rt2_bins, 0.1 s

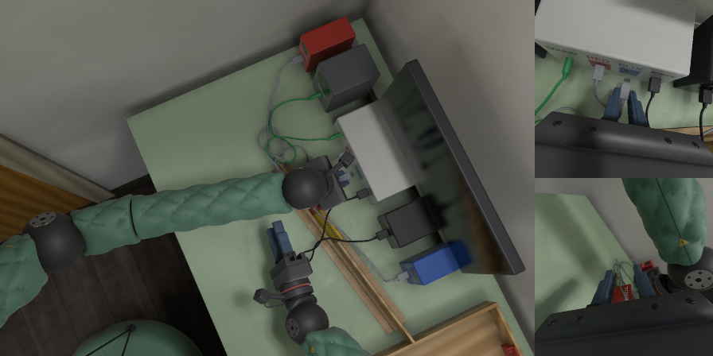R 683 -190 926, 71 67 -19, 36 -11 93, 34. L 861 -279 853, 41 -35 -84, -65 -76 0, 15. Base. Camera 597 -188 2133, 15 5 -99, 43 -90 2

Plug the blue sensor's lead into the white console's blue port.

0 128 128 128 128 128 128 177 128 128 128 128 128 128 255 128 128 128
